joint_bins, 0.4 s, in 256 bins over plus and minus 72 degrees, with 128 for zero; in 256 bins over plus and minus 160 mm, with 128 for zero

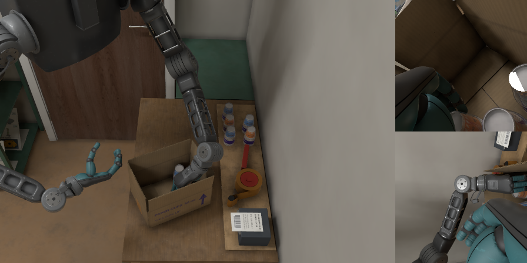R joints -13 49 -27 102 146 -63 11, 299 -134 384, -41 79 45, 65 60 -47, 53, tips 15 13 124, 21 81 126, 4 81 125, -12 81 122. L joints 29 12 -48 53 67 -67 -105, 462 69 90, 13 2 -99, 47 88 8, 36, tips 15 -20 124, 21 -70 126, 4 -72 125, -12 -65 122. Torso joints 694. Base. Camera 1010 -547 1398, -42 50 -76, 74 68 5

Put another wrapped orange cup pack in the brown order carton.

128 128 128 128 128 128 128 140 128 128 128 128 128 128 128 128 128 128 128 128 128 127 128 126 128 129 127 109 128 140 130 128 120 129 128 121 129 128 125 128 128 128 128 128
